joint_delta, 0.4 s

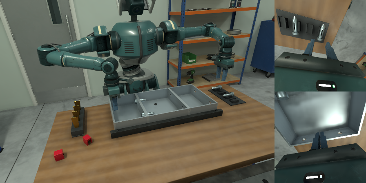R joints 89 54 -99 118 -95 82 -25, 393 -206 68, 0 0 -100, 100 0 0, 4. L joints 83 100 -89 120 -92 84 -70, 304 452 88, 0 -1 -100, -100 0 0, 38. Torso joints 349. Base. Camera 1100 -258 489, -87 20 -44, 25 97 -5

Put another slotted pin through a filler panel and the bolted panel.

R500500500500500500500503 L479497480493481463498500 B500500500
